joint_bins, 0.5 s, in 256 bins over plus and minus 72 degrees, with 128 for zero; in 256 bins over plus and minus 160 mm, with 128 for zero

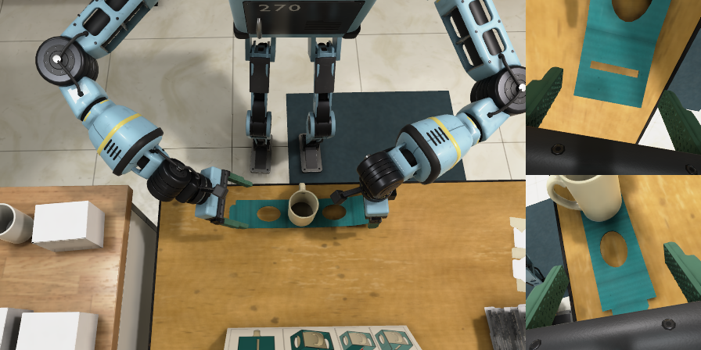R joints 94 49 -96 95 -62 40 -62, 500 -133 843, 4 72 -69, 100 -7 -1, 94. L joints 90 32 -83 95 -113 93 -26, 493 172 825, -1 13 -99, -100 -2 0, 94. Torso joints 439. Base. Camera 795 -75 1819, -35 -1 -93, -1 100 -1

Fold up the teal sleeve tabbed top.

124 127 132 122 135 135 115 217 114 148 142 131 143 98 106 218 128 128 128 128
